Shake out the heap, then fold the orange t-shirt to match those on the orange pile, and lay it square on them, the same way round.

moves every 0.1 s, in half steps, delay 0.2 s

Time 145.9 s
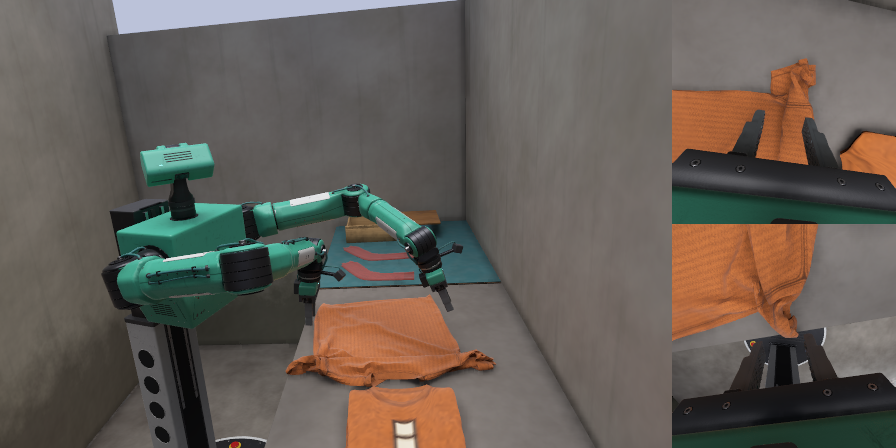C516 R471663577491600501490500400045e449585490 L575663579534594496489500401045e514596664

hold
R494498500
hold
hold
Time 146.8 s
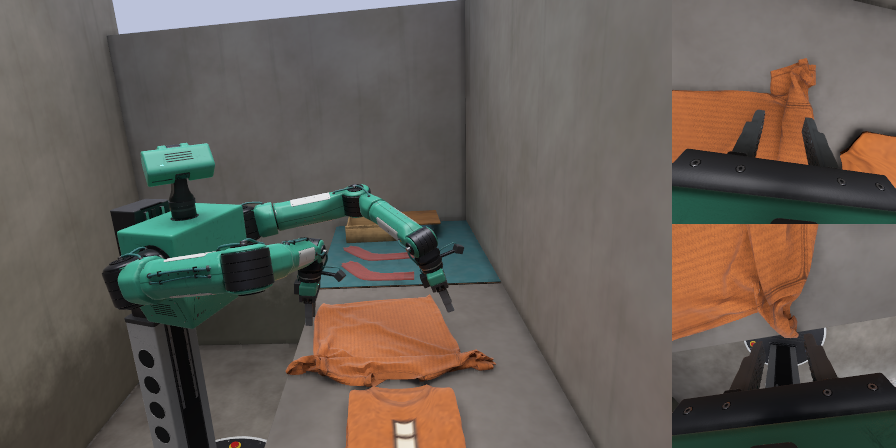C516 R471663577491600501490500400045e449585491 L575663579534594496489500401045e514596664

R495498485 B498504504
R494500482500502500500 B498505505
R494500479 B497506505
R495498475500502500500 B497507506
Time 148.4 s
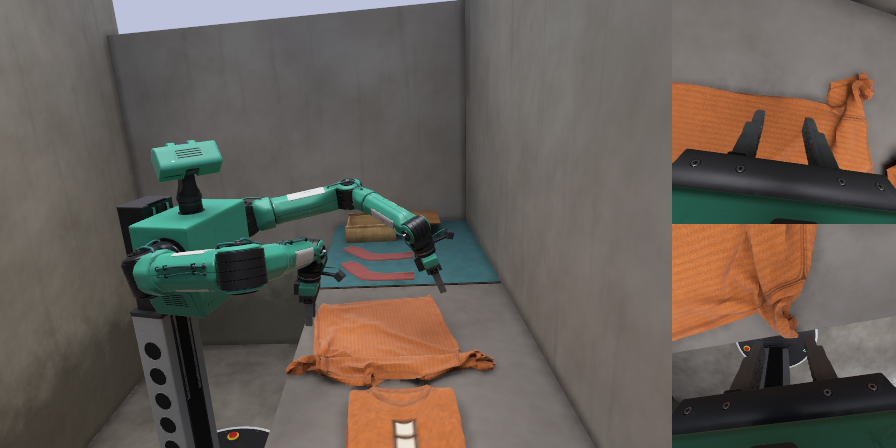C516 R471663577491600501490500401045e445585491 L576663614534594500499500400045e508596693

R490498447500506500500 B494515514
R491500445500506500500 B493516514
R491500445500506500500 B493516515
R489498448498506499500 B494516515
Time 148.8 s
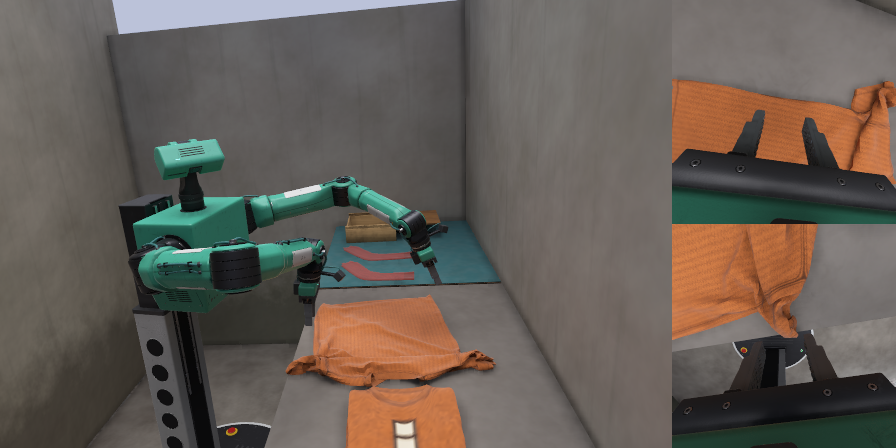C516 R471663576491600501490500400045e442585492 L576663629534594501503500400045e504596705

R490498447497506500500 B494516515
R491498445499506502500e460500466 B493516514
R492498448500506500500e457500464 B493515514
R489498448e457506464 B494515515
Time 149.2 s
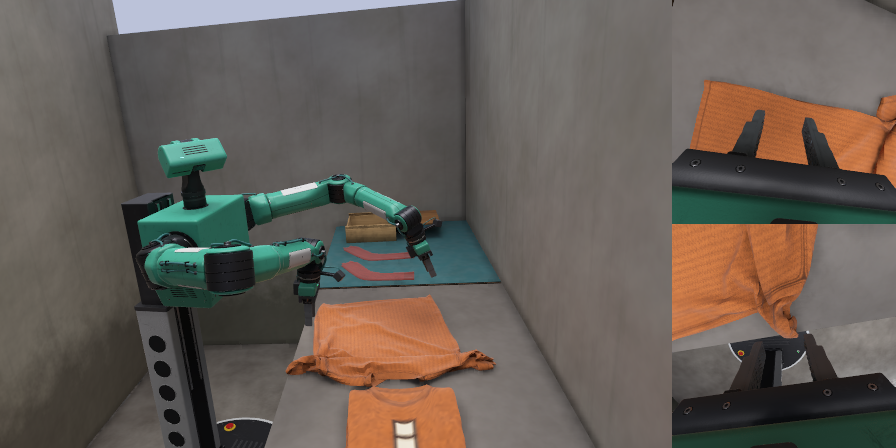C516 R471663577492600501490500400045e438586494 L574663646534594503508500400045e499596719

R489498448500504500500e459506468 B494515515
R493500449500506500500 B494515513
R493500452500506500500 B494514513
R492498454498506499500 B494514513
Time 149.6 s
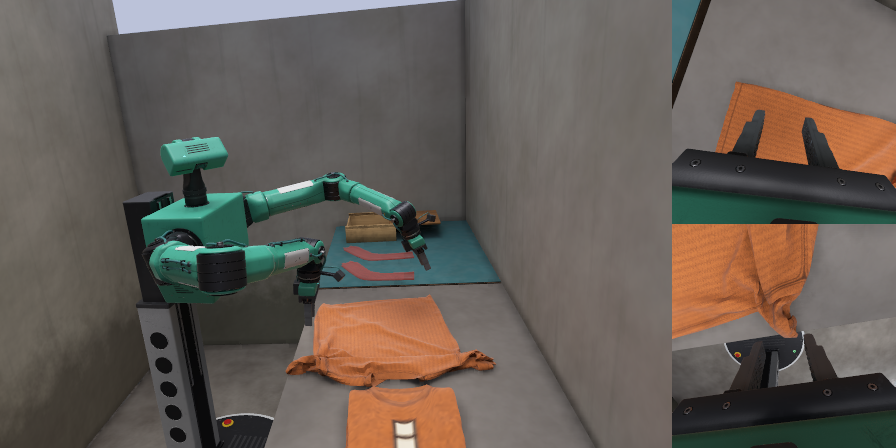C516 R470663577491600501491500400045e434587496 L572663662534594504512500401045e494596731

R491498455497504500500 B495513512
R492498457499504502500 B495513512
R494498461500504500500 B495512511
R493498462500504500500 B495511510
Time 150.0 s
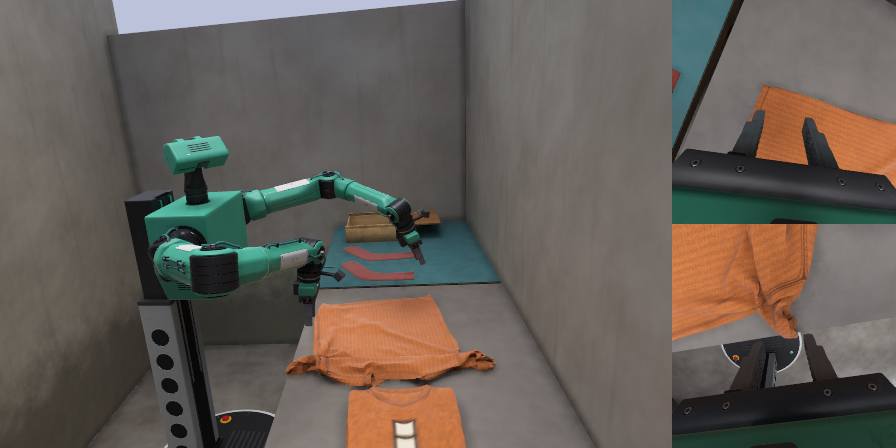C516 R470663577492600501491500400045e429588498 L570663676534594505516500401045e489596742

R491498464500504500500 B496510510
R493500465500504500500e473500485 B496510510
R496498471500504500500 B496509508
R495498475 B497508507
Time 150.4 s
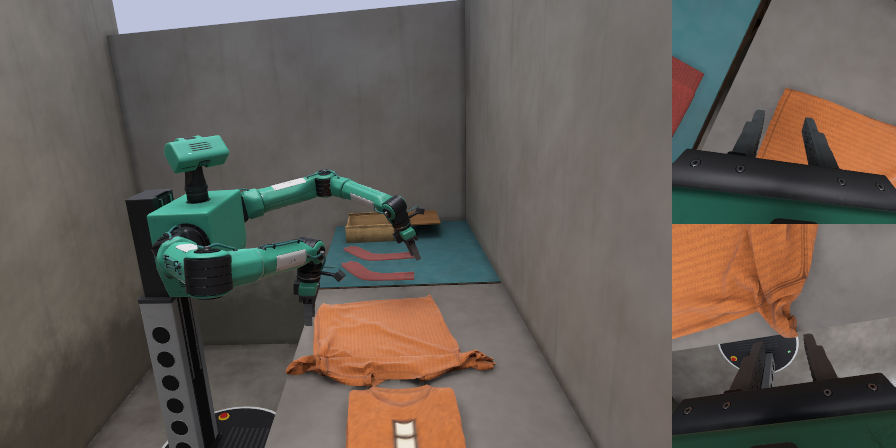C516 R471663577491600501491500400045e425590500 L568663688534594506519500402045e485596752

R494498476498502499500 B497507507
R497500479 B497506506
R496498483500502500500 B498505505
R495498488 B499504504
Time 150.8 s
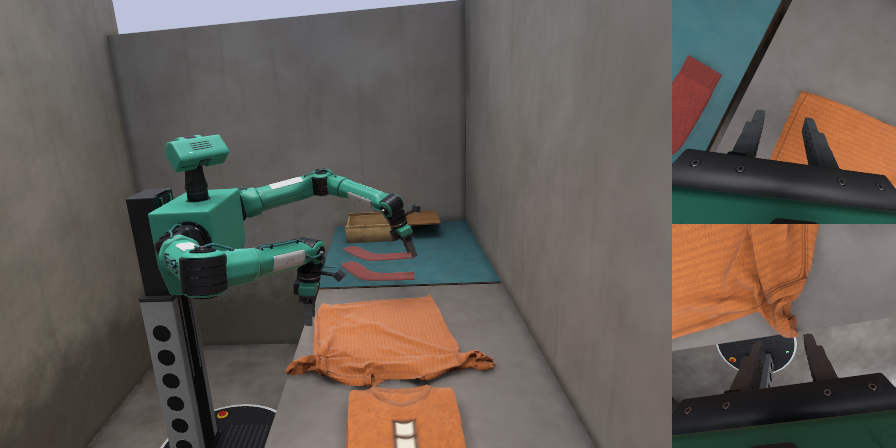C516 R471663577492600501491500400045e422591502 L566663697534594507521500402045e481596758

R498498490500502500500 B499503503
B499502501
R497498497
hold
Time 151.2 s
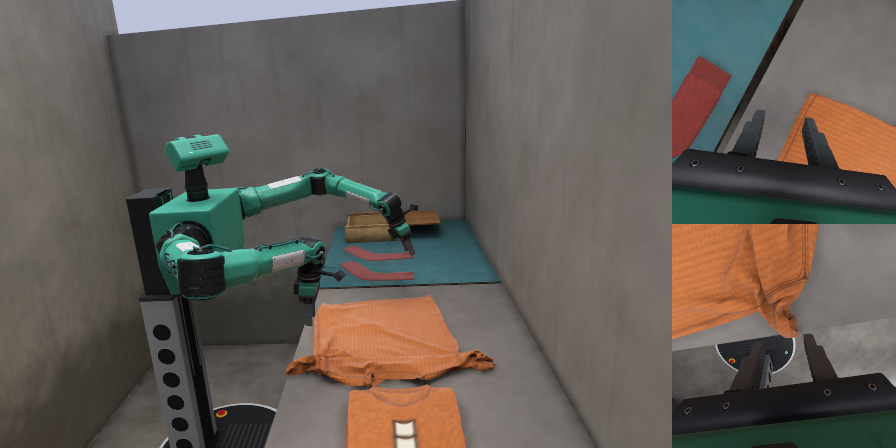C516 R471663577491600501491500400045e420592503 L565663701533594508523500403045e479596761

hold
hold
R503506497 L463506495496486502500
R506514492500500497500 L428514486493470505503
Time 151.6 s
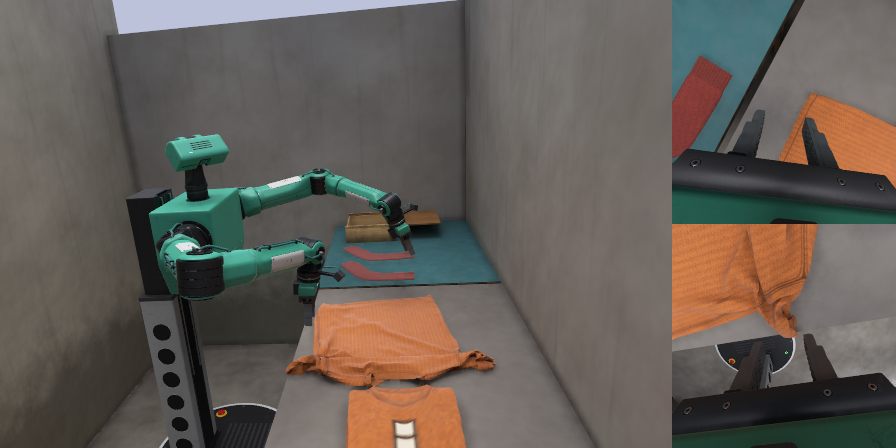C516 R471663577491600501491500400045e420592503 L565663701533594508523500403045e479596761

R508516491 L415518483492464506500
R509516489500500497500 L415518483492464506500
R509518489 L415518483492464506500
R509518489500500497500 L415518483492464506500
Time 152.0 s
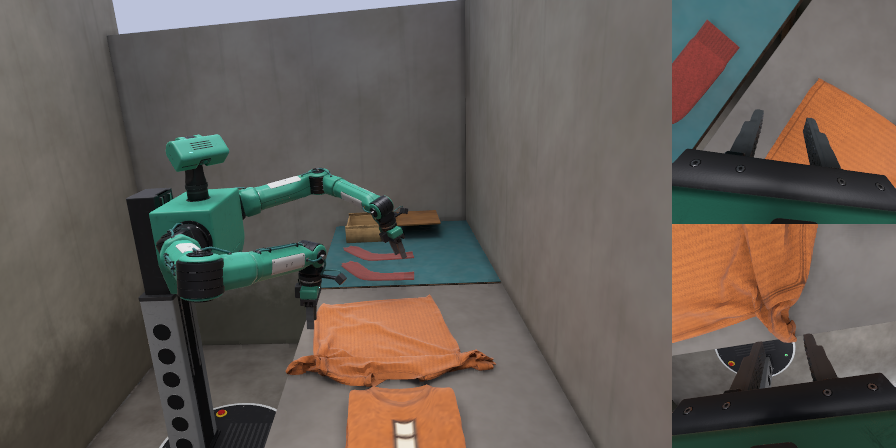C516 R472666576493600501491500400045e420593503 L553666699529595510539497408048e478596765

R509516489 L415518483491464508500
R508516491500502497500 L415518483491466508503e495504509
R509516492 L416520481492466506500
R511516491498500496500 L416518481492464506500
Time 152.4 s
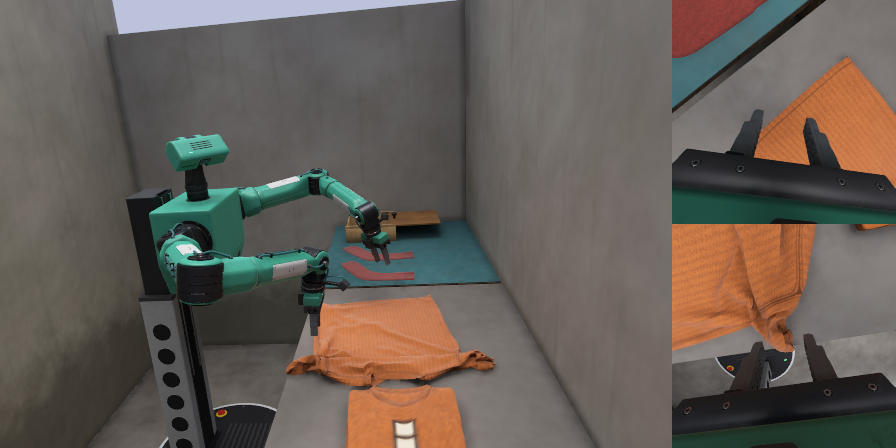C516 R475670573494600501491500400045e419595503 L535670695522597511563494422048e476597768

R511516491 L415518483491464508500
R508516491 L415518483491464508500
R508516491500500497500 L416518481492466506500
R509516489 L417518480492466506503e499512504
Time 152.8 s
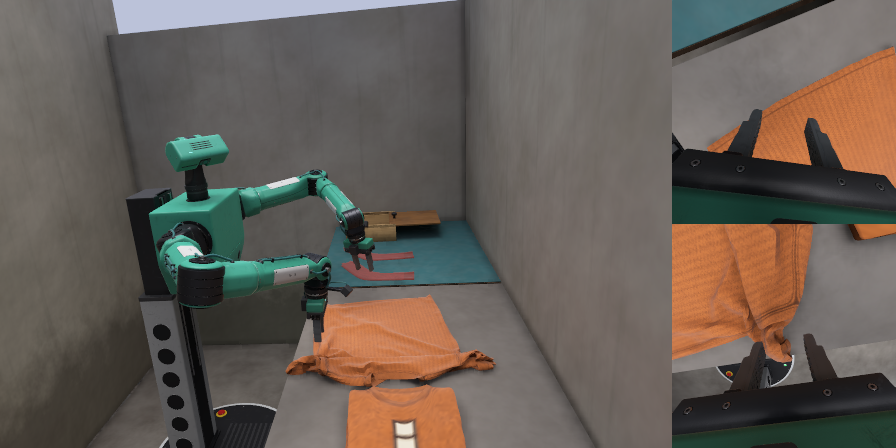C516 R477674571496600500490500400045e420596503 L516674691515598510581494442051e475599771

R509518489500502497500e506502502 L416518481492464506500e500512500
R511518491 L416518481492464506503e500514503
R509516492500500497500 L418518483489466507500
R509516492 L418518483489466507500
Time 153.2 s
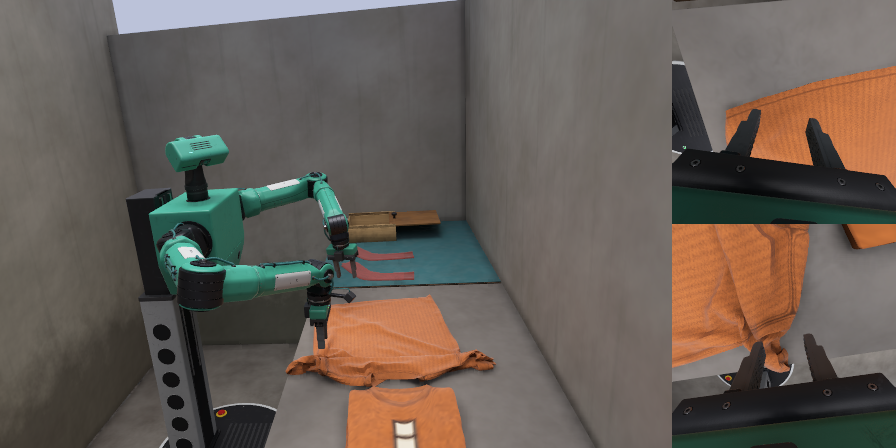C516 R479678568497600501490500401045e420598503 L498678687508599507594495466054e474602772

R509516489500500497500 L417518480492464506500
R508514491498500496500 L422516481492466506500
R504508495 L449510488496480505500
R500502500 L481502497499494502500
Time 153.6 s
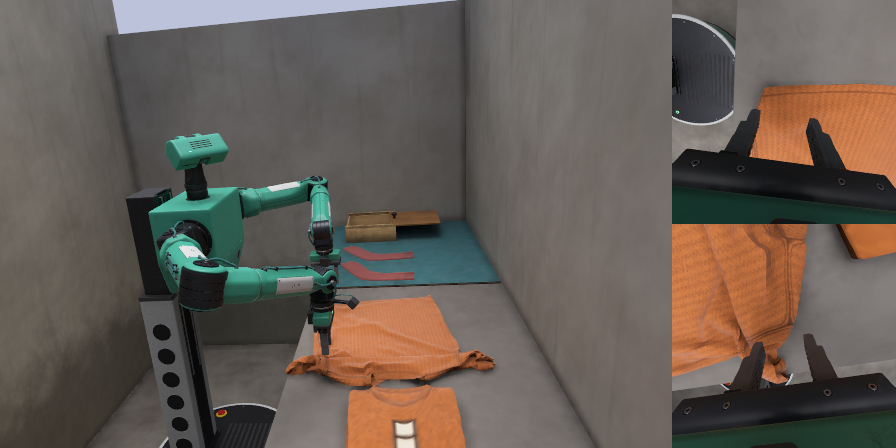C516 R482682566499600501490500401045e420598503 L480682682502600502600498493055e474607772

hold
hold
hold
hold
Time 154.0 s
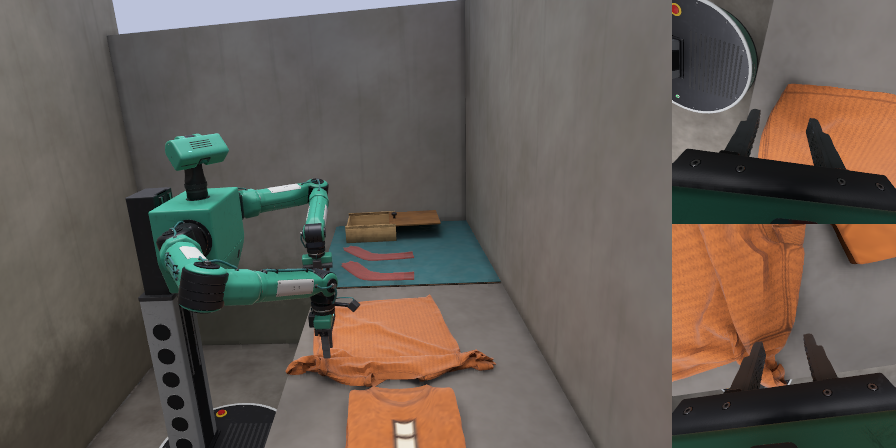C516 R483684566500600500490500401045e420599503 L474683681500600500600500502055e474609772

R500496503 L500500503
R502496504 L502502504
hold
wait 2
R497518500 L499520504
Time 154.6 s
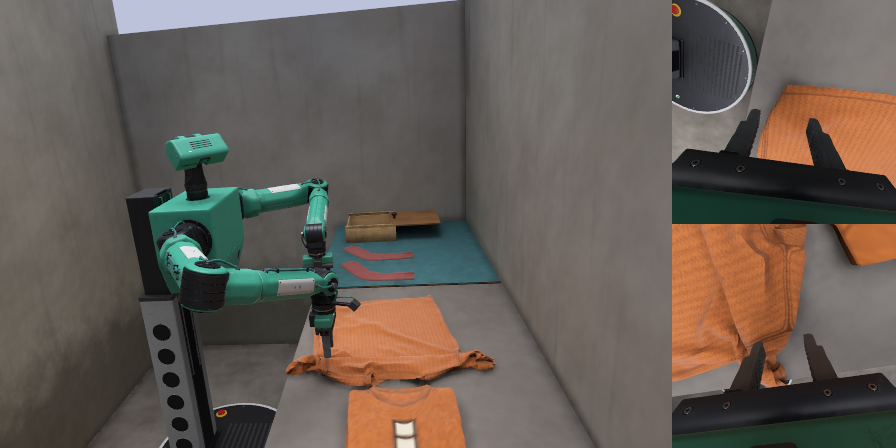C516 R483683566500600500490500401045e421599503 L475684681500600500600500502055e474609772

R497538497500500500503 L500542506e501516498
R498546496 L502552507
R498544496 L502550507
R498542496 L500548506499500502500
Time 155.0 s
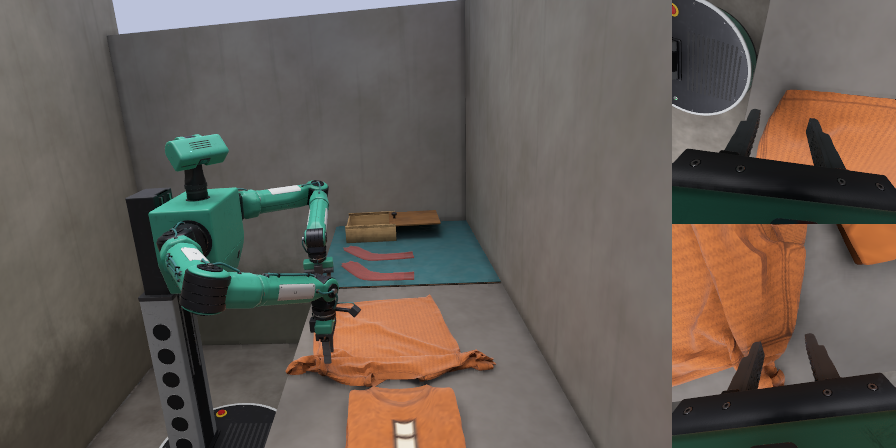C516 R483689565500600500490500401048e421601503 L475690682500600500600500502055e474611772

R498542499e515512507 L500548506
R498532499e515506507 L500538506
R498522499 L499526504
R497518500 L499518502
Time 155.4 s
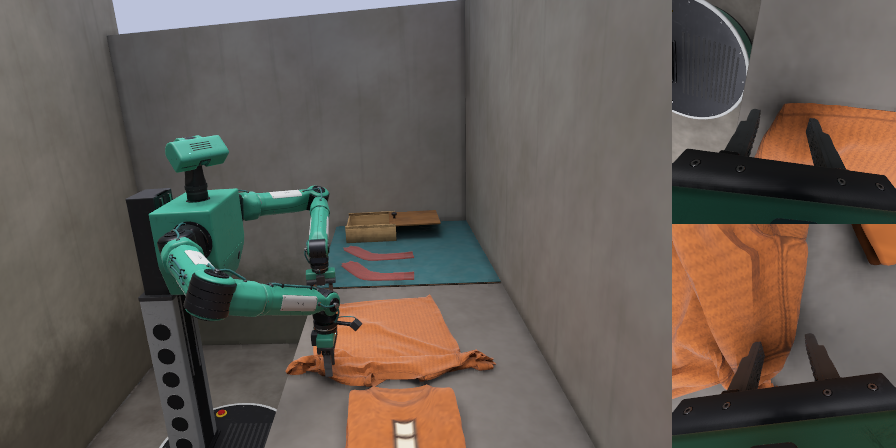C516 R483698565500600500490500401048e423604504 L475700683499600500600501502055e473617772

R499518502 L497518500
R499510502 L500510500
hold
hold
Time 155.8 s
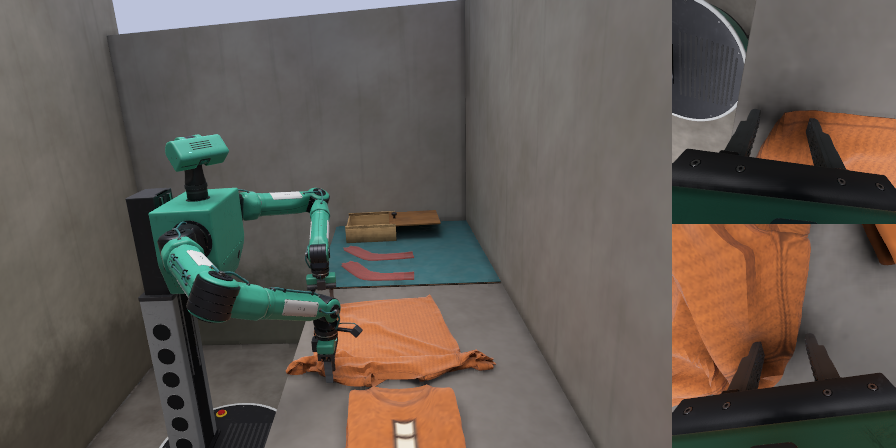C516 R483703564500600500489500401048e425606505 L476705683499600500600501502055e473620772

L496498502
R499498502500500500492 L496498502500500500492
L499498502
hold
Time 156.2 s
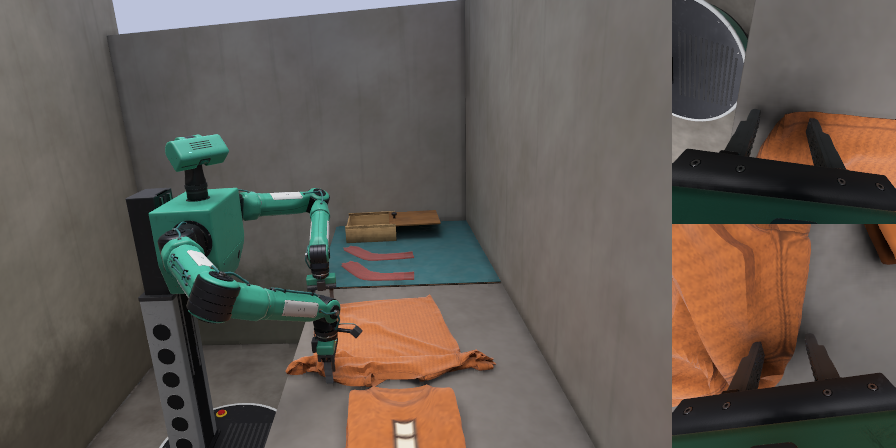C516 R483703564500600500489500401048e425606505 L475705683500600500600500502055e473620771

R499496502
hold
hold
hold
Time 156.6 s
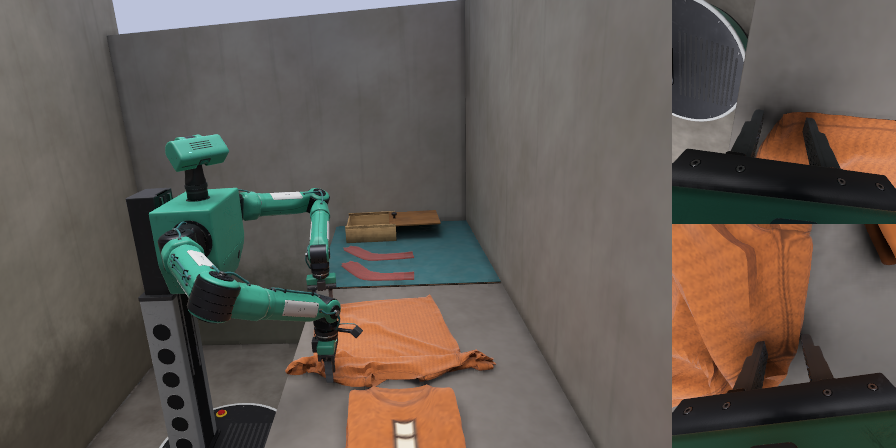C516 R483703564500600500490500401040e425606505 L476705683499600500600501502047e473620772

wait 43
R499498502500500500490 L497498500500500500491
R499498502500500500490
hold
R497498500
R497498500500500500492 L499500502498500499490
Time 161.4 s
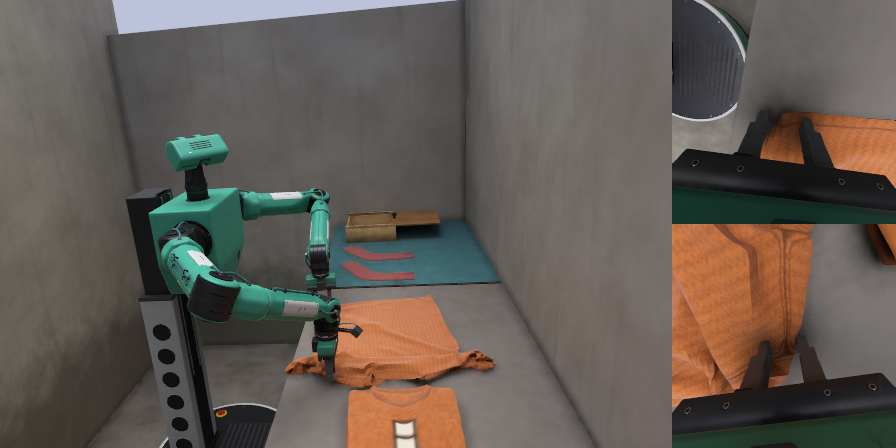C516 R483703565500600500489500401030e425606505 L475705683499600500600501502038e473620771

hold
L499498502
hold
R499498502500500500492 L499498502500500500490
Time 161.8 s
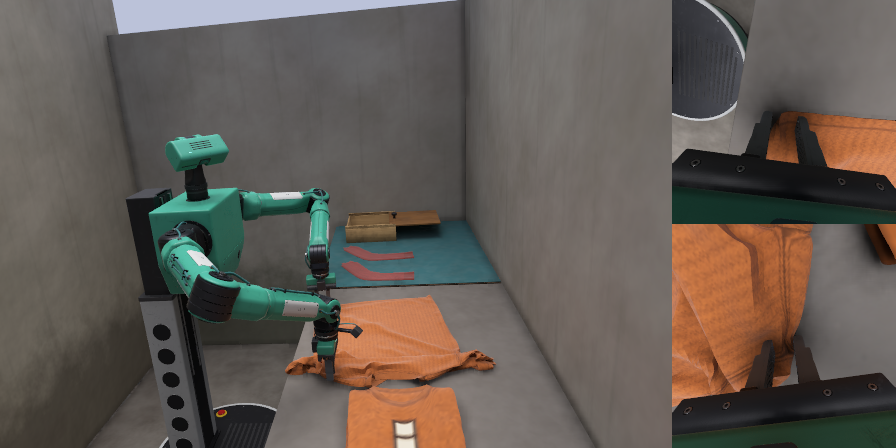C516 R483703564500600500490500401022e425606505 L476705683500600499600500502028e473620772

hold
hold
hold
R499498502498500499494 L499498502500500500491
hold
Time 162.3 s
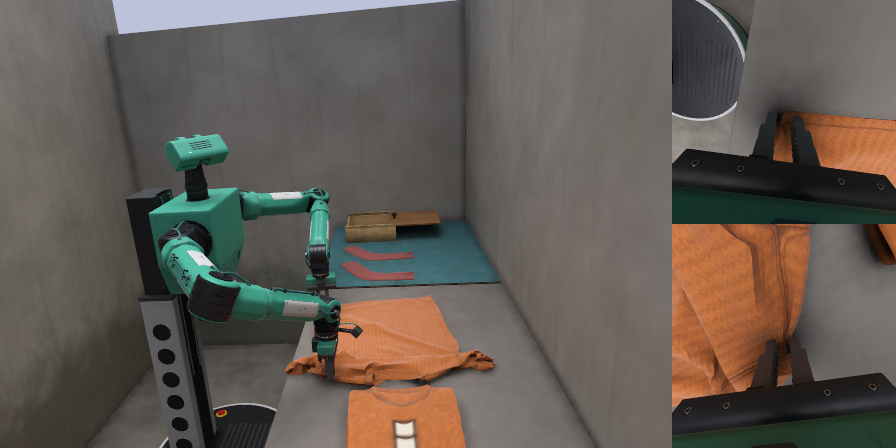C516 R483703564500600500490500401014e425606505 L476705683500600499600500502018e473620772

R497496500500500500500
hold
R499498502
R499498502500500500495 L497498500500500500495
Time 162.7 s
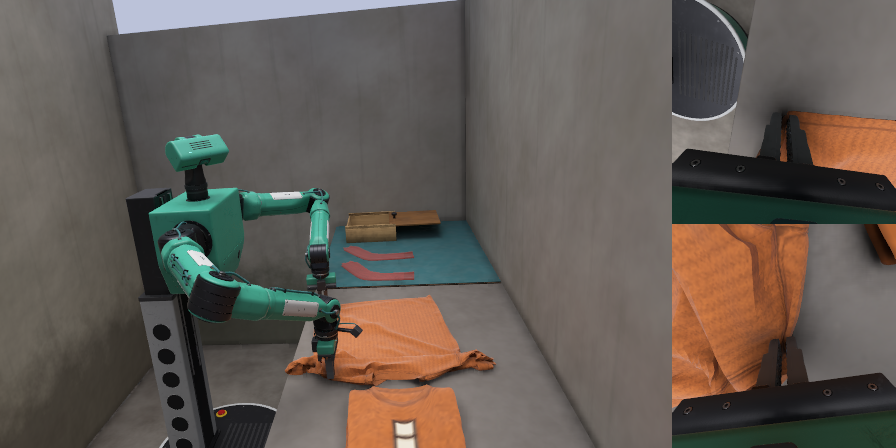C516 R483703564500600500489500401007e425606505 L476705683500600499600500502008e473620772

hold
hold
hold
hold
hold
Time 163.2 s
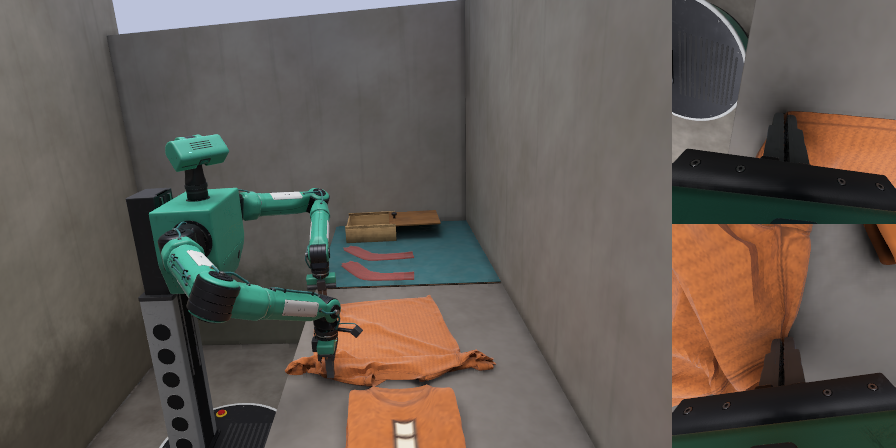C516 R483703564500600500489500401002e425606505 L476705683500600499600500502003e473620772

hold
R499486502 L500482513501500498500
R500472503 L502464523
R499466504 L502456528
R499470504 L504460529
R499480502 L506474536
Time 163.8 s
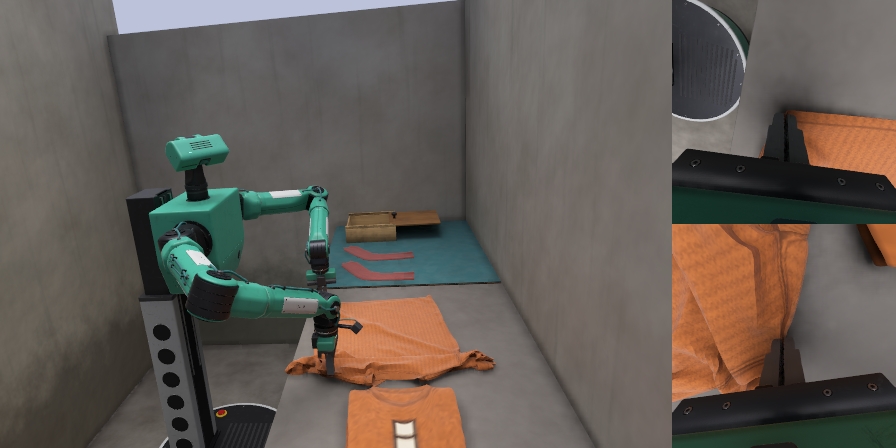C516 R483699565500600500490500401002e424605504 L476700686500600500600500502003e472617774

R499490502 L508488543
R499496504 L508496549e470488535
R499496504498500499500 L508496549e470484535
R497494503 L508494549
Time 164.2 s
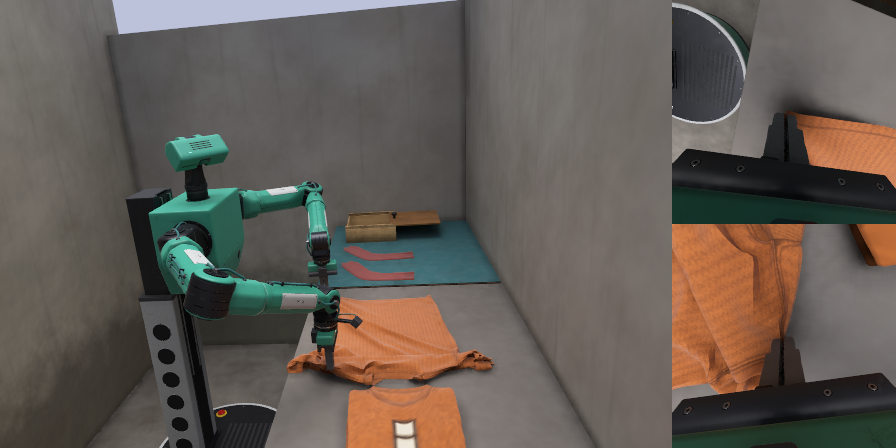C516 R483696565500600500489500401002e423604504 L478696694500600500600500502003e467614782

L507496551503498500500
R499496502 L508496549
R499496502 L509496545500500500500
L505496528
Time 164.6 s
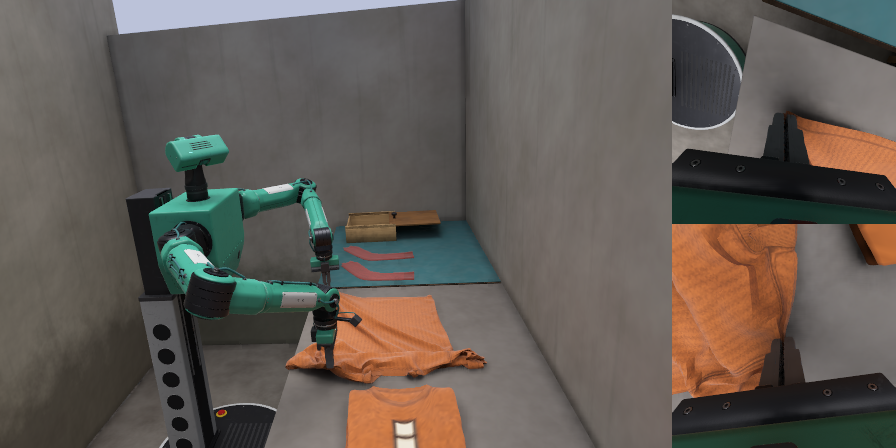C516 R483695565500600500489500401002e423604504 L480695704500600500600500502003e459611790

L499498510
hold
hold
hold
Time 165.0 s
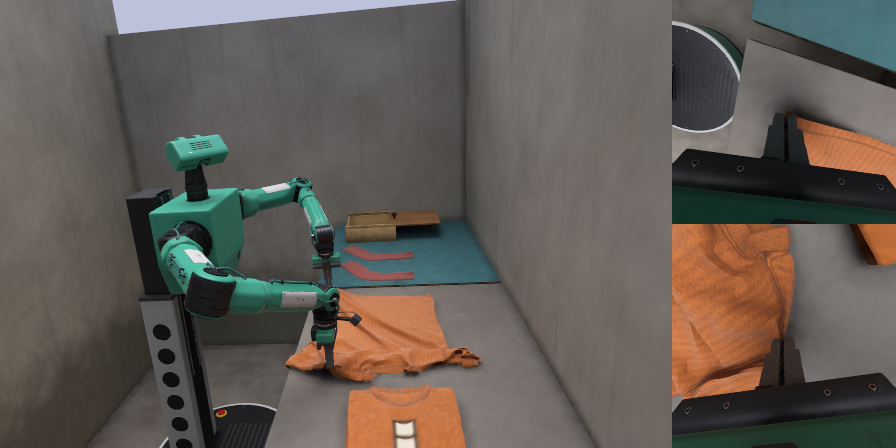C516 R483695566500600500489500401002e423604504 L481695710500600500600500502003e454610794

R499498502
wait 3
R497500500 L502500513
L505500525
R496502499 L505502531
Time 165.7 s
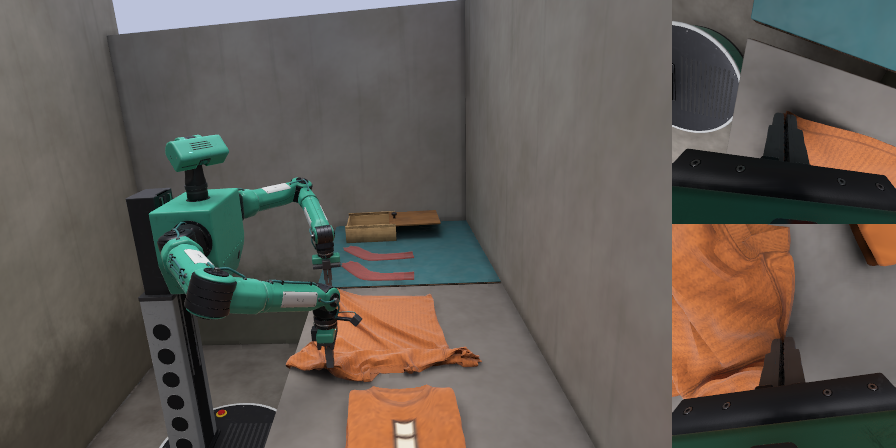C516 R483695566500600500489500401002e424604504 L481695710500600500600500502003e454611794

L507502529
R496502499 L505502528500502500500
R497502500502500501500 L505502525
R497500500 L503500515
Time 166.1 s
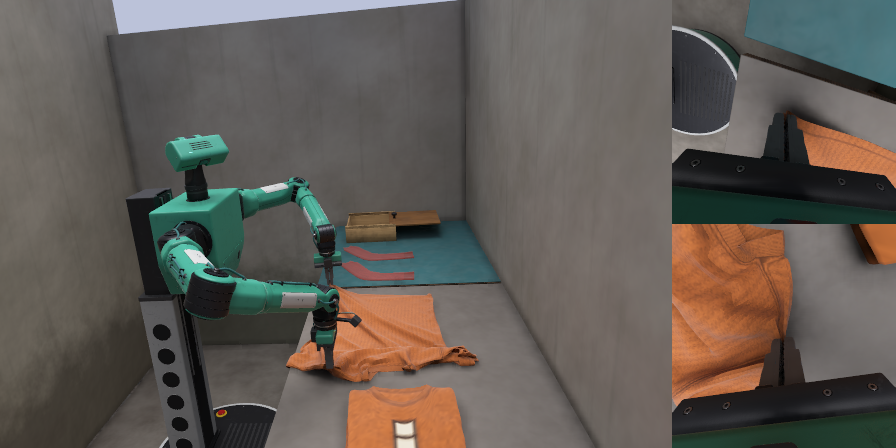C516 R483695565500600500489500401002e423604504 L483695715500600500600500502003e450610798

hold
L499498502
hold
hold
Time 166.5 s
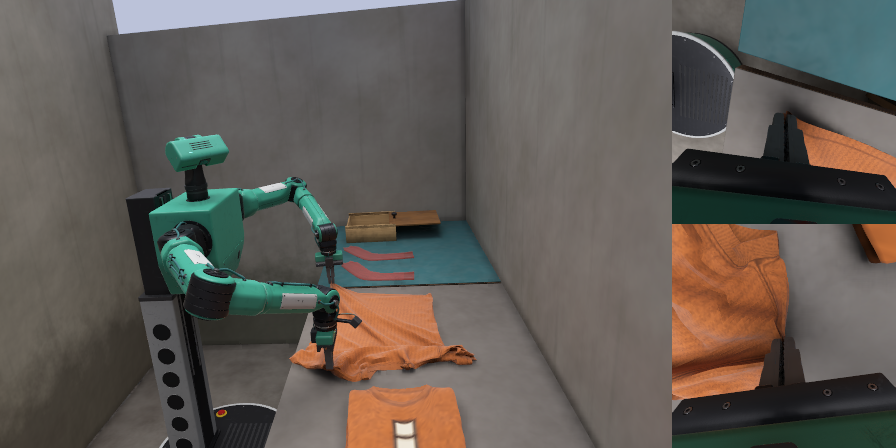C516 R483696565500600500489500401002e423604504 L484696719500600500600500501003e448610799

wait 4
R497508500 L496510499
R496518499498500499500e509504505 L494520498
R496522499e509502505 L494522498e511506491
R494522500 L496522499e511504491
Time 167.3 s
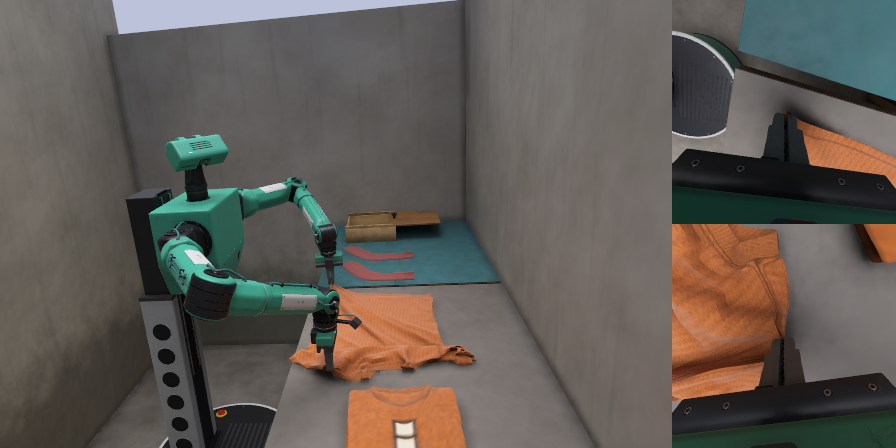C516 R482697565499600500489500401002e423605504 L483697718500600500600500501003e448611799

R493522499 L496522499500498500500e508508494
R493520499 L493522499e508508494
R496512499 L494512498
hold
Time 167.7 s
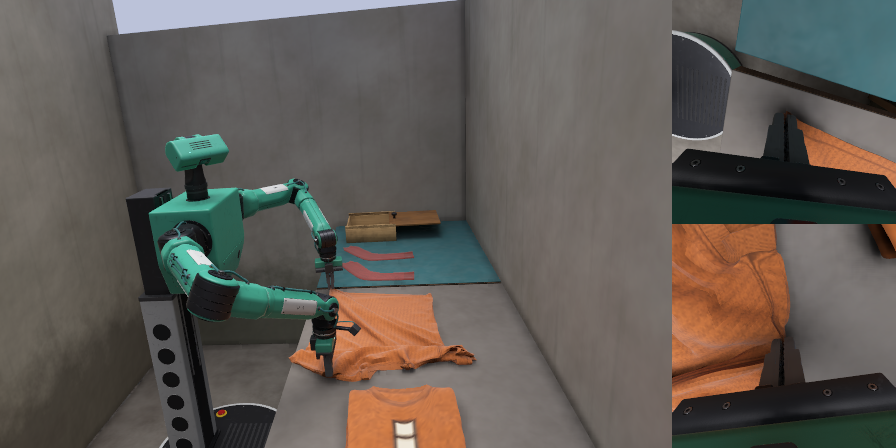C516 R482702565500600500489500401002e425605505 L483703718500600500600500502003e449612798

hold
hold
R497500500500500500519 L499498502500500500519
hold
hold
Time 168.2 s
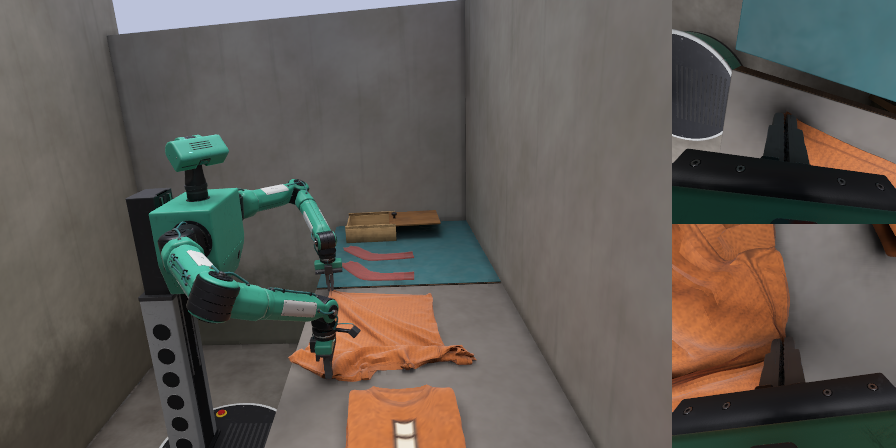C516 R482703565500600500489500401002e425606505 L482704718500600500600500502003e450613798

hold
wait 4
R500474500500500500504 L498474499500500500504
R499448502500500500508 L498450499500500500509
R499438502 L498440499
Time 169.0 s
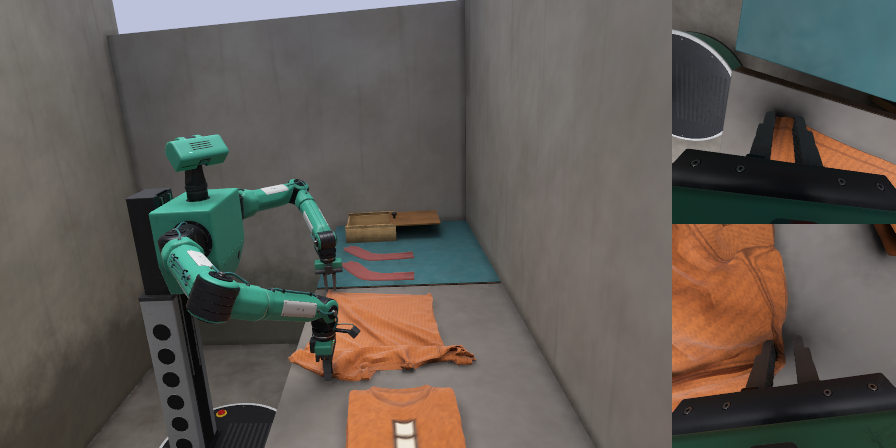C516 R481704565500600500489500401021e425606505 L483704718500600500600500502022e450613798

R503442500498500499503 L504442498498502499503
R530450499498500496500e509476505 L536448491498504496500
R560456501501500493503 L569456480500504494503
R574460500499500492500 L586462476501504493500
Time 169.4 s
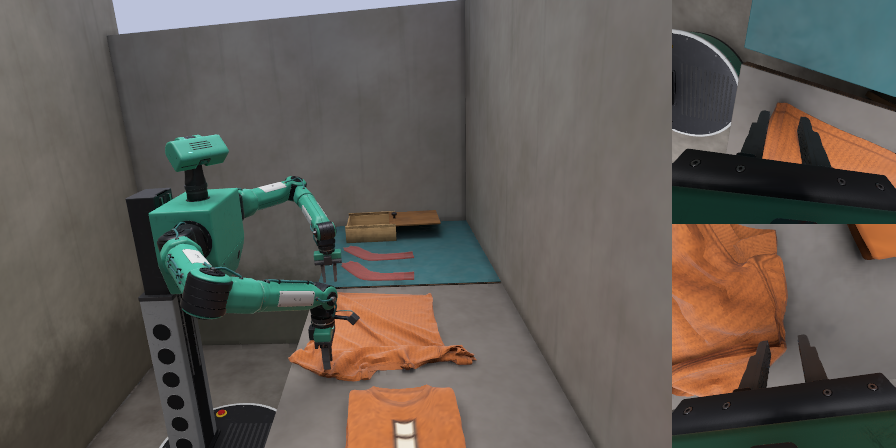C516 R482692565500600499489499401032e422603503 L483692718500600500600500501034e448609800

R574462497499500492500 L587462474501506490504
R571460497498500490500e519496508 L584458475499506489500e540480466
R569458499499500489505e533484523 L583458476499504489503e541478464
R572460498499500489500e536478525 L583458476499504489500
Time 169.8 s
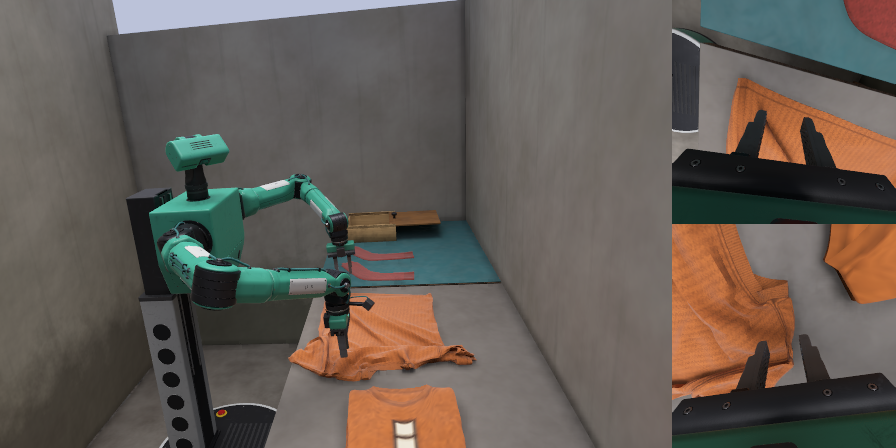C516 R497683565506600499489500401035e427599506 L500684713506600500600494498041e455606794

R574458497498500490503e538486527 L583462476501506490503
R572458498499502492500e538490527 L586460476501506490500
R571460497499500492500e535488527 L584460475498506490504
R571460497499500489500e532486527 L583460476498506490500
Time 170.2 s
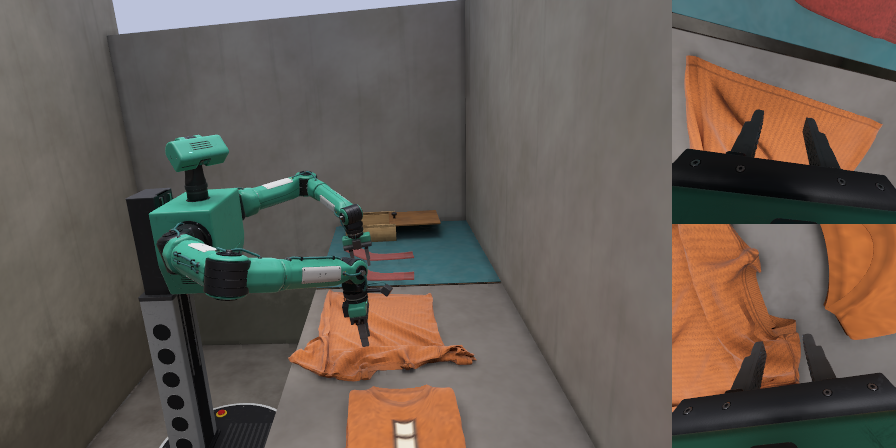C516 R513675564513599498489500401043e434596511 L519675707513599499599487494047e463601786

R567462499499500489500 L578462480501504490500
R540474500 L549474486501502493500
R510490501500500497503 L515490495
R497496500
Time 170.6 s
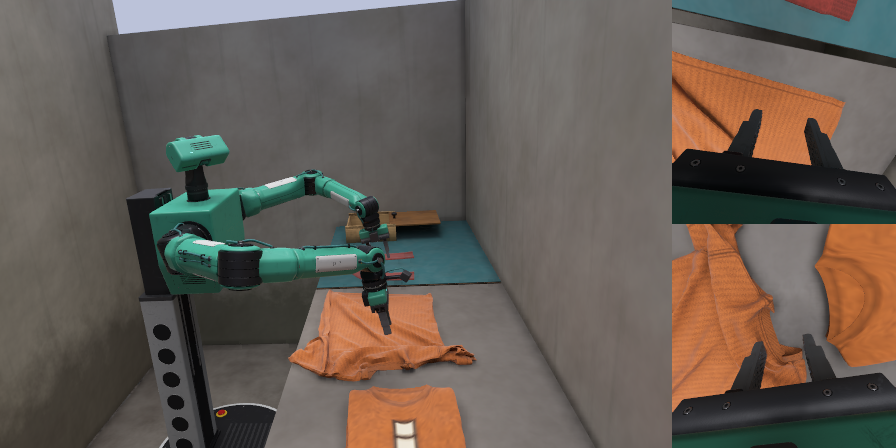C516 R529667564520598498489500401043e440593516 L538667702519598498598481490051e470599777

hold
hold
hold
R499500502
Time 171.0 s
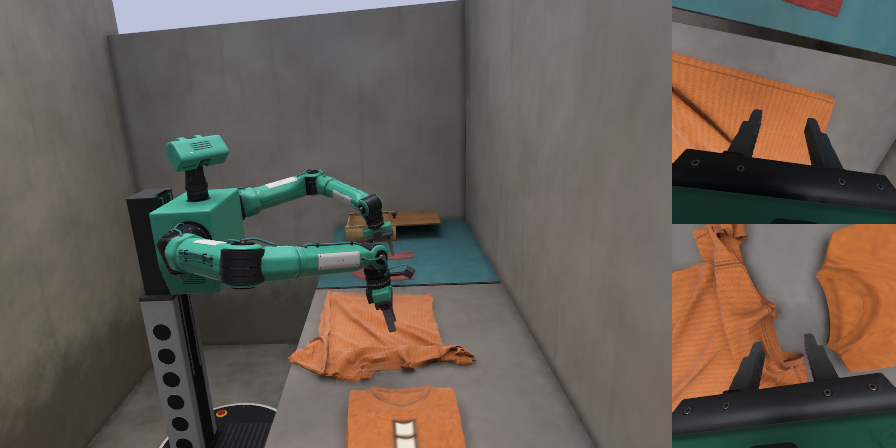C516 R530666563521598498489500401046e441593516 L540666701520598498597479490051e471598776

hold
hold
L494498500
R497500500
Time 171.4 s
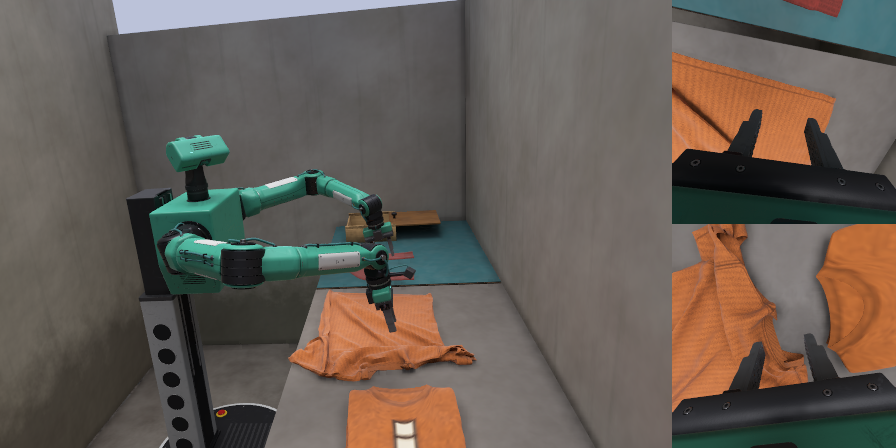C516 R530666564521598498489500401046e441593517 L540666701521598498597479490051e471599776

hold
hold
hold
B503500500
B513501499
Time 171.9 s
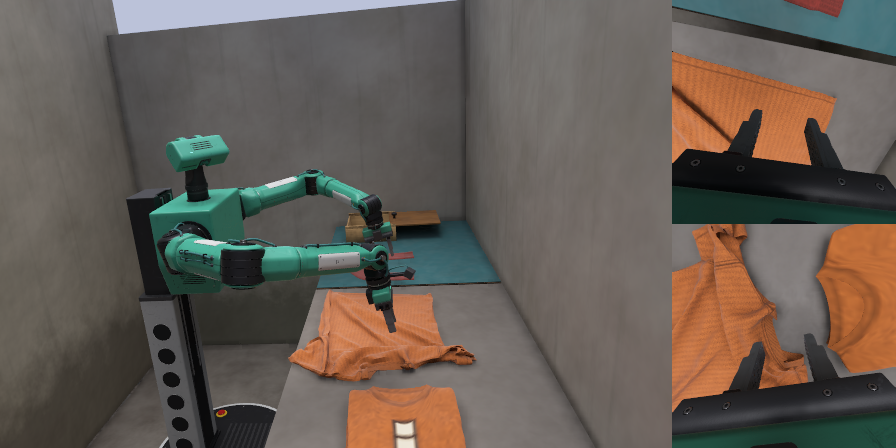C516 R530666564521598498489500401046e441593516 L540666701521598498597479490051e471599776

B525502498
B535503497
B540504497
L500498500 B540504497
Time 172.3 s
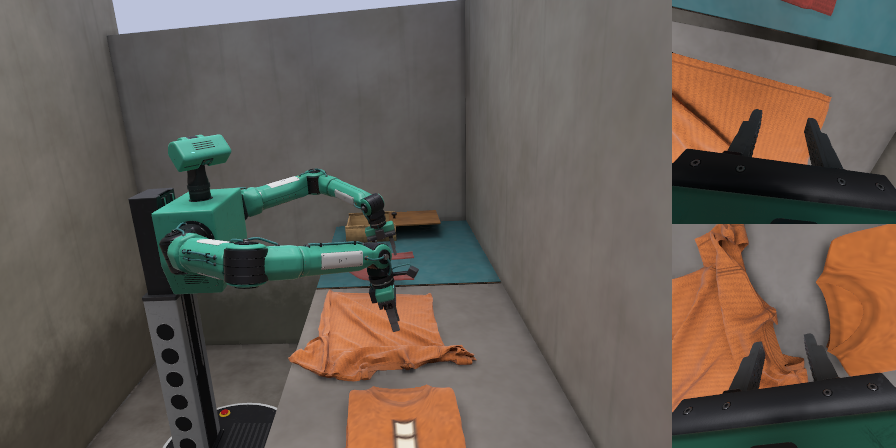C516 R535665563522598498489500401046e446593516 L544665700521598498597479490051e477599775

B534503497
B524502498
B511501499
hold
